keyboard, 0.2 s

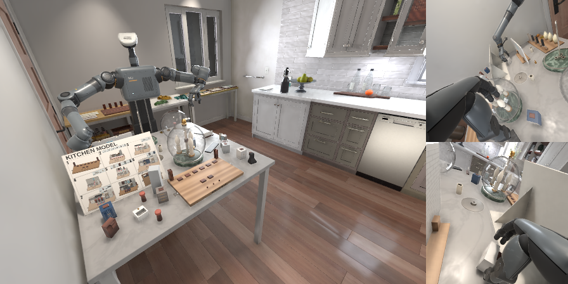R -644 586 896, -1 99 16, 100 0 4, 64, tips 16 6 124, 27 86 125, 6 87 125, -13 41 66. L -141 323 1268, 1 100 -2, 60 1 80, 66, tips 16 -6 124, 27 -88 125, 6 -88 125, -13 -40 67. Base. Camera 1524, -2 45 89, 100 5 0

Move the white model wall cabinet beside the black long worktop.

R> f12 w2
